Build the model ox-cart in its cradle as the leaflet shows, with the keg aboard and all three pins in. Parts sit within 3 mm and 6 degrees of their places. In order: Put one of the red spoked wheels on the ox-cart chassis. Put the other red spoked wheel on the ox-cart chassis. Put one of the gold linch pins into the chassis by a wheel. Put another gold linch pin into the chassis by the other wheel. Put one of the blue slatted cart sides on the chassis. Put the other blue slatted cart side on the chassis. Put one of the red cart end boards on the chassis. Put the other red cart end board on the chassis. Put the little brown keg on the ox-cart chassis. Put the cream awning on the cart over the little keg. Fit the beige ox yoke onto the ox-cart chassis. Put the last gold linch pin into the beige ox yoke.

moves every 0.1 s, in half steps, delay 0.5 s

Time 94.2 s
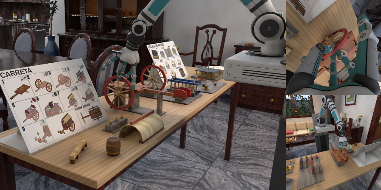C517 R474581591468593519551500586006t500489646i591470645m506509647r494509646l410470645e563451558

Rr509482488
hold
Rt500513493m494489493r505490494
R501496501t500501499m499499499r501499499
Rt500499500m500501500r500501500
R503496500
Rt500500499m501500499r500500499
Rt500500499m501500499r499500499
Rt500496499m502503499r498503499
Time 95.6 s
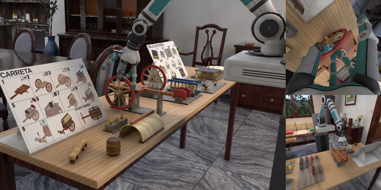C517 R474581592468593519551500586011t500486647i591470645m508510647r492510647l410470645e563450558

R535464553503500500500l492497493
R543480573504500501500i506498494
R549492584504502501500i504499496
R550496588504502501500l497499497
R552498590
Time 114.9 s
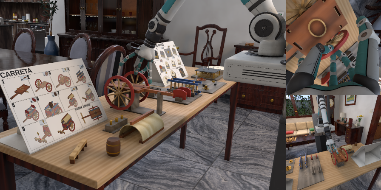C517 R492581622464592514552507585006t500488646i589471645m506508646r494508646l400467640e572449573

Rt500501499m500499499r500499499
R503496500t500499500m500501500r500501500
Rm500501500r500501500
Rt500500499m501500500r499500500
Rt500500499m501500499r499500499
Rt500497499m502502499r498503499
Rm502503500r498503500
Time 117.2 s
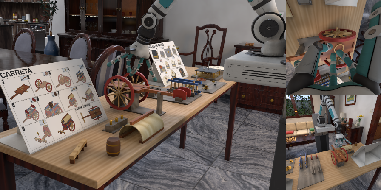C517 R485575586471594516493481598018t500483647i612464630m510514646r490514646l390465632e573443556

R479542422506462460500
R485560439503462463500
R490572459500466469500
R495578477499472476500
R499570490497478483500
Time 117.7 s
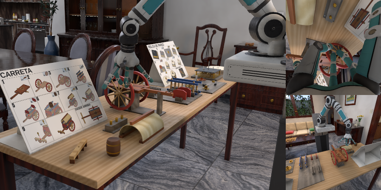C517 R478583560496597522448479583018t500483647i612464630m510514646r490514646l388464630e559452544

R503554497499484490500
R503532500500490494500
R503512500
hold
R503498500499500501500
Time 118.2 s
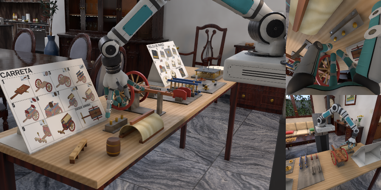C517 R475601547518595526421498561018t500483647i612464630m510514646r490514646l388464630e542472536

hold
hold
hold
hold
R503496503
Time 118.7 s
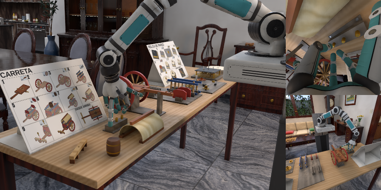C517 R475608547520594527417501556018t500483647i612464630m510514646r490514646l388464630e538480535

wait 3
R506508503
R506518506
R507522507
R507520507
R507518507
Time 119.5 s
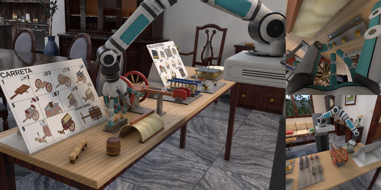C517 R475608547520594527417501556018t500483647i612464630m510514646r490514646l388464630e538479535

R506514506
R506508503
hold
R504500501m501501501
hold
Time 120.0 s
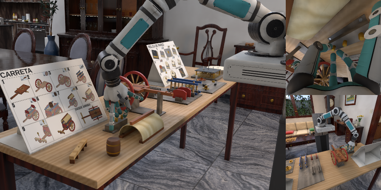C517 R476613548520594527417501556018t500483647i612464630m510514646r490514646l388464630e537482536

Rt500502499m501500501r501499500l499499499
Rt500506500m499498501r503496500
Rt500505500
Rt500505500m498497501r503496500
Rt500502500m498497501r503496500
Rt500500499m501501501r503496500
Rt500506497m499497498r503497497
Rt500515491i496501503m494491493r507491492l502501502
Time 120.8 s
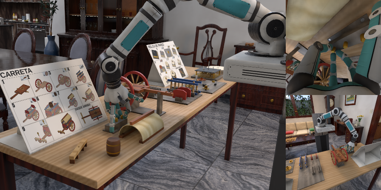C517 R476614549520594527417501556015t500485647i612464630m509512646r490513647l388463630e536483536

Rt500522486i494502505m490485489r511486488l505502505
Rt500523484i494502505m489484488r512484487l507503506
R503494500i494502505m489484488l507502506
R503478500i494502505l506502505
R501458501i494502504l506502505
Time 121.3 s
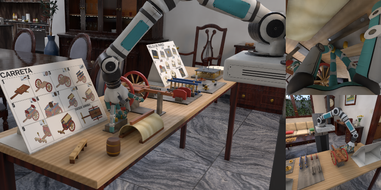C517 R476614549520594527417501556008t500487647i612464630m507510646r493509647l387463629e537483536

R501438501i494502504
R503424503i493502504m489483487
R500410514500496500500i493502504
R497404531501490501500i493502504
R492420558500484503500i494502503
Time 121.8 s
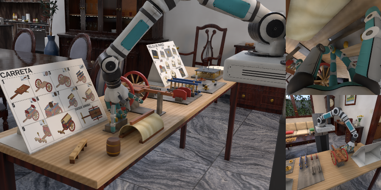C517 R477613549520594527417501556005t500490646i604466636m506510646r494508646l395466636e537482536

R487444580500476503500
R484474597500472503500
R482496602501470504500
R484508597503472503500
R486512586503474503500t500521485i499501501
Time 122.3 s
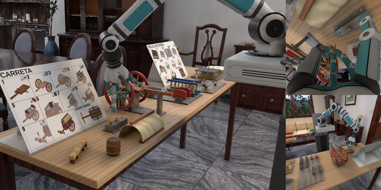C517 R476592552518594528415500553005t500490646i594469643m506510645r494508646l400467640e544468538

R490518564503480503500
R495522538503488503500
R500514517
hold
hold
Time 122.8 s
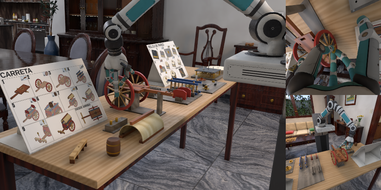C517 R471586578508595531405498530005t500490646i590471644m506510645r494508646l400468640e547465549

hold
hold
R504498501500500503500
R507500501501500504500
R506502503
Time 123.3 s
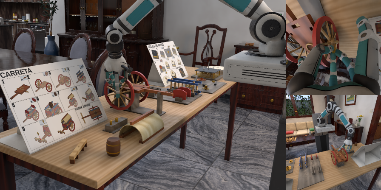C517 R469590588503594533402496520005t500490646i589471645m506510645r494508646l400468640e546467553

R503506503
R503510503
R501510501
R501508501
R501508501
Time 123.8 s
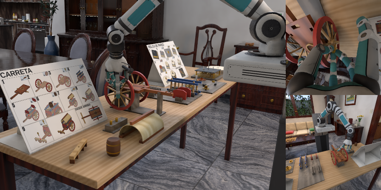C517 R469590588501594534402494520005t500490646i589471645m506510645r494508646l400468640e547466553

R503508503
R503510503
R501508501
R503508500
R503506500
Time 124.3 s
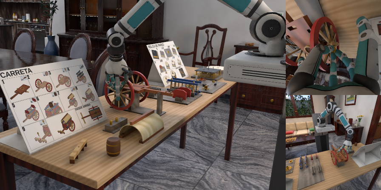C517 R469593588501594534402494520005t500490646i589471645m506510645r494508646l400468640e546468553

hold
hold
Rt501518488m490485489r510487490
Rt500508496m496493496r505495496
R503496500t500499500m499500500r501500500
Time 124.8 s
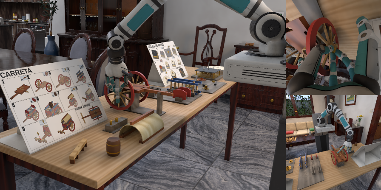C517 R469596588501594534402494520005t500490646i589471645m506510645r494508646l400468640e544470554

Rm500501500r500501500
Rt500500499
Rt500500499m500501499r500501499
Rt500499499m501502499r499502499
Rt500497499m502503499r498503499
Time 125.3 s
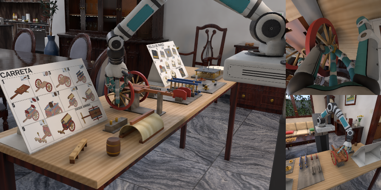C517 R469596588501594534402494520007t500489647i589471645m507510646r493509646l400468640e544470554

R503490497r499502500
R503482494m501500500
R503478494t500499501i508497496m500499501r499501501l496499497
R501478496t500499501i515495491m500500501l494498495
R501486496i515495491l491497492
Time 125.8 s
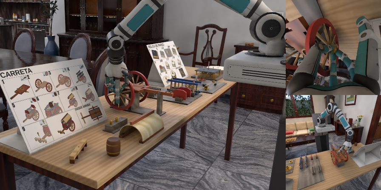C517 R469596588501594534402494520012t500486646i589471645m508513645r492511646l400468640e544470554

R501494499t500499500i512496491r499501500
Ri509497492l493498494
Ri504498496m501500501
R503496500499500501500i503499497
R503484494499506504500l499499499
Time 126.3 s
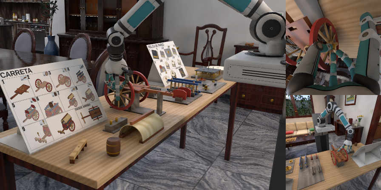C517 R469592587501594534402494520016t500484646i599468640m509513646r491513646l396466637e546468553

R502470487497516508500
R503468477494532514500
R506476469490544518500i505498496
R507482465487552521500
R509486460486556520500
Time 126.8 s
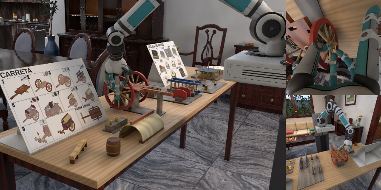C517 R469591586501594533402494521018t500483646i606466635m510514647r490514646l388464630e546467553

R509486460486556520500i504499497
R509488460486556520500i504499496
R509488460484556518500
R510488459483558514500
R510486459483558514500
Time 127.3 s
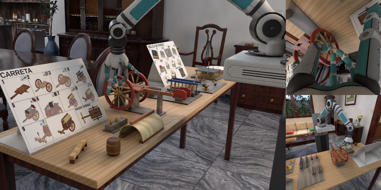C517 R469585577497597525423482561018t500483646i608465633m510513647r490514646l387463629e551460550

R509488460483558514500
R507488459482556513500
R507488459482556510500
R509486460480558508500
R509488460480558508500
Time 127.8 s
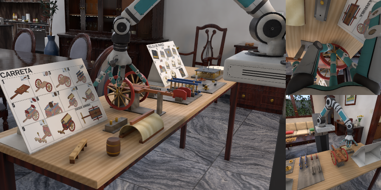C517 R471582566492599515465484592018t500483646i612464630m510513647r490514646l387463629e554456548

R509488460479558507500
R509490460477558505500
R510498465479556504500
R507508470480554503500
R506524480479552501500
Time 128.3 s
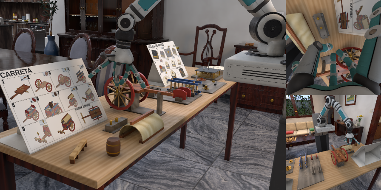C517 R472579554487599503521499598018t500483646i612464629m510513647r490514646l387463629e559452546

R504536487479550501500
R504546493479548498500
R506554497479546498500
R504558501479546498500
R504560501480546497500
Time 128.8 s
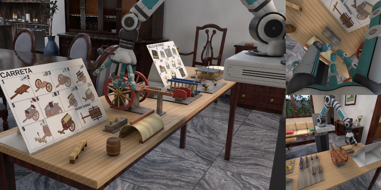C517 R474580544482598492568518571018t500483646i612464629m510513647r490514646l387463629e561450544

R504560501480544497500
R503558500480542497500
R501546501484534496500
R503532503489524497500
R504514501494512500500
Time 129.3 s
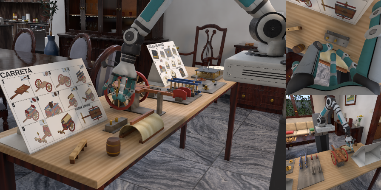C517 R474595543478596482592527528018t500483646i612464629m510513647r490514646l387463629e555456547

hold
hold
hold
R497512497
R494526491499500499500
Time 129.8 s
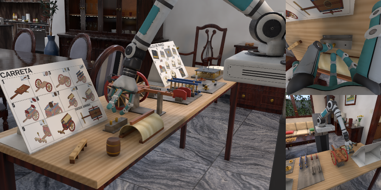C517 R474608543475594476597525494018t500483646i612464629m510513647r490514646l387463629e548464550

R493530490
R496524493
R500514497
Rm500501500
Rm501502501
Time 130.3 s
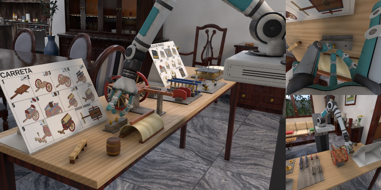C517 R473610542475594476597525494018t500483646i612464629m510513647r490514646l387463629e547466550

Rm502503501
Rt500501500m501501501r501499500
Rt500504500m499498501r503497500
hold
Rt500504500m498498501r503496500
Rt500505500m498498501r503496500
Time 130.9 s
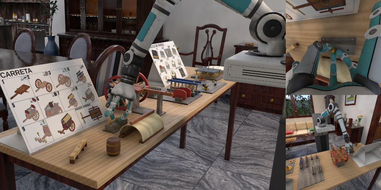C517 R472614541475594476597524494016t500483646i612464629m509512645r490514646l387463629e544470549

Rt500499500m501502501r503496500
Rt500501499m499500500r501499499
Rt500510494i498501502m495494496r505493495l503501502
Rt500519488i495502505m491488491r509488490l506502505
Rt500523484i494502505m488484487r512483486l506502505
R500494500t500522485i494502505l506502505
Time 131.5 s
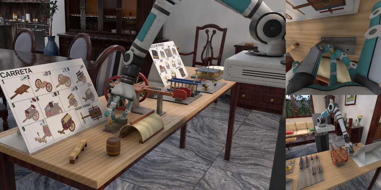C517 R472614541475594476597524494008t500487647i612464629m507509646r493510647l387463629e544470549

R500478500i494502505m489485488l506502505
R501458501t500521486i494502505l506502504
R501440501i494502504l506502504
R501426501i494502504l506502504
R503412503500502500500i495501503l506502504
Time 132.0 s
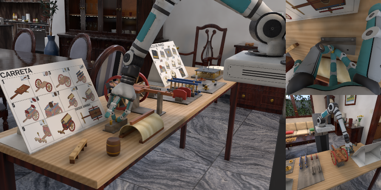C517 R472615541475594476597524494005t500489646i607465634m506508645r494509646l393465634e544470549

R506402509500504500500i494501503l507502504
R508400523500504500500i495501503l507503504
R511404537501504501500
R516414554500504500500t500520486i496501502l504502502
R523426570500504500500i498501501
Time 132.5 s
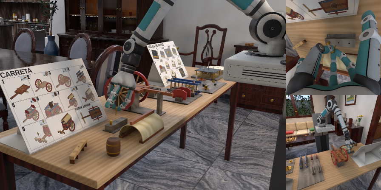C517 R472600541475594476597524493005t500489646i599468640m506508645r494509646l402468640e549462549

R523442584500504500500
R526456592501504499500i499501500
R527468596501506499500
R527472596i498501501r512483486
R527472596501504501500
